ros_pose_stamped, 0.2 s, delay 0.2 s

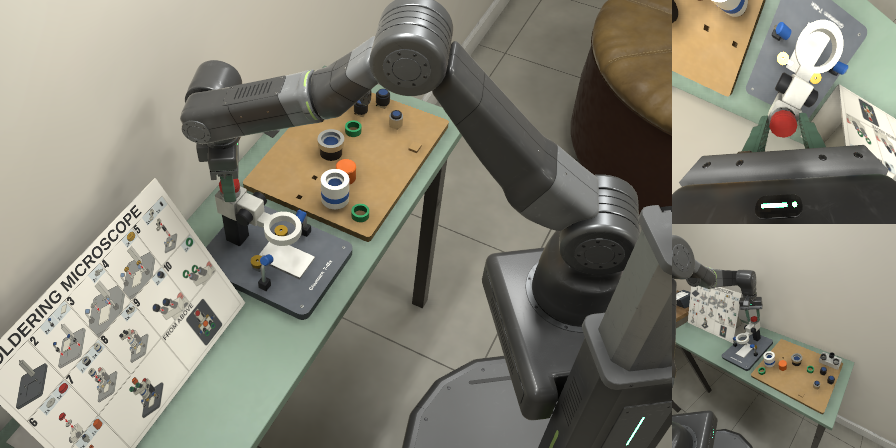R 323 575 154, 0 0 -100, -100 6 0, 43. Base. Camera -687 505 1236, 63 -8 -77, -13 -99 -1
pose: {position: {x: 0.3229, y: 0.5746, z: 0.1544}, orientation: {x: 0.686, y: -0.728, z: 0.001, w: 0.001}}
gripper: {position: 0.0426}
base: {forward: 0.0000, left: 0.0000, turn_left: 0.000}

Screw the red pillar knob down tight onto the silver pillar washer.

pose: {position: {x: 0.3232, y: 0.5755, z: 0.1515}, orientation: {x: 0.907, y: -0.421, z: 0.002, w: 0.001}}
base: {forward: -0.0001, left: 0.0000, turn_left: 0.000}
